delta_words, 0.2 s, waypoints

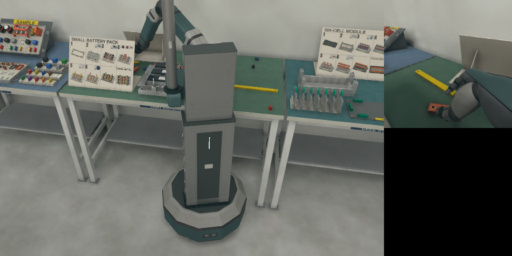R -452 1041 2037, -59 81 -5, -9 0 100, 20, tips 15 22 124, 15 71 125, 6 43 74. Base. Camera 1947, -1 63 78, 100 1 0

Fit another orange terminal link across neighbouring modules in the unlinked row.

R left 3 down 15 away 2 tipaway 0 close 1t500501500i500500500m500500500 B500500500
